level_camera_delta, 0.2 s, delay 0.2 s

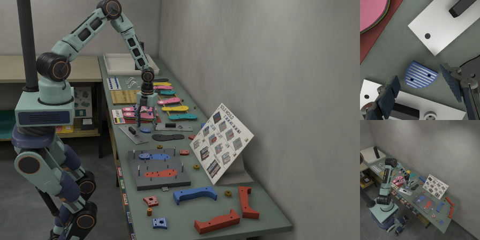R -118 791 1638, 1 100 -1, 93 -1 -37, 77. Base. Camera 1559, 3 41 91, 100 -8 0

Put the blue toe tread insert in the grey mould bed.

R500508500500500500500 B500500500
